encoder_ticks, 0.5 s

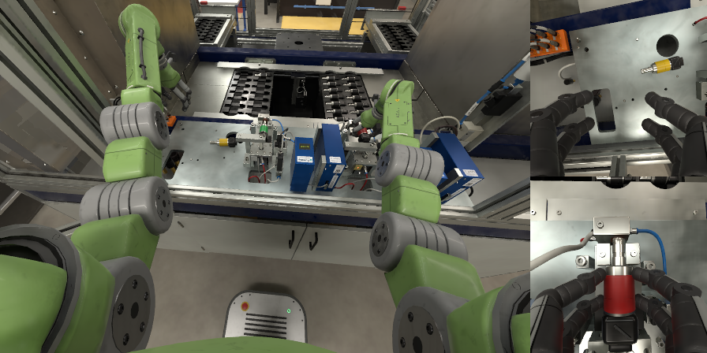R joints 13 58 22 15 158 86 -129, 788 -352 122, 39 -4 -92, 0 -100 4, 28, tips 18 -21 146, 18 23 146, -18 24 146, -18 -23 146. L joints 17 71 18 24 46 -128 109, 726 391 261, 17 5 -98, -17 -98 -8, 60, tips 18 38 146, 18 -38 146, -18 -38 146, -18 38 146. Torso joints 782. Camera 110 6 698, 58 5 -82, 9 -100 0
2201,2710,2297,2221,3848,3024,577,28,18,-21,146,18,23,146,-18,24,146,-18,-23,146,2240,2858,2252,2316,2569,593,3286,60,18,38,146,18,-38,146,-18,-38,146,-18,38,146,782

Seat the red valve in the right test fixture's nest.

2204,2705,2283,2228,3863,3007,580,13,18,-1,138,19,-8,132,-17,-8,132,-17,8,132,2240,2856,2253,2317,2569,592,3286,61,18,38,146,18,-38,146,-18,-38,146,-18,38,146,782
